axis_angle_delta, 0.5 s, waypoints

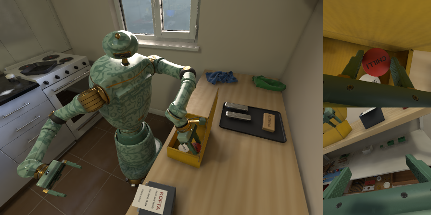R 219 -516 17, 89 40 -22, 36 -91 -19, 110. L 614 -78 73, 48 10 -87, 20 -98 0, 54. Base. Camera 770 -486 670, -50 59 -63, 80 60 -7

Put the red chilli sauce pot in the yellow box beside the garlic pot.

right position: 0.0 0.0 0.0
left position: 0.1 0.1 -4.0; rotation: -0.31 -0.74 -0.60 0.1; gripper: 5.0
base: 0.0 0.0 0.0
